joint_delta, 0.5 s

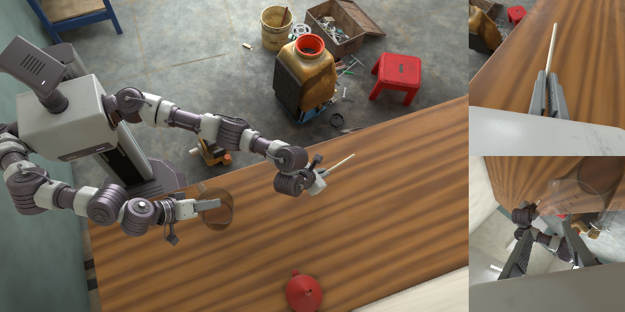R joints 119 -19 -101 47 -25 45 42, 501 366 227, -9 80 -59, -41 -57 -71, 54. L joints 78 57 -32 38 -77 -92 -40, 466 777 53, -18 76 -62, 97 23 0, 7. Torso joints 644. Camera 824 357 1182, -42 11 -90, 32 95 -3

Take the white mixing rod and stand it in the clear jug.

R499501501501500499500500 L483537441605542601423493
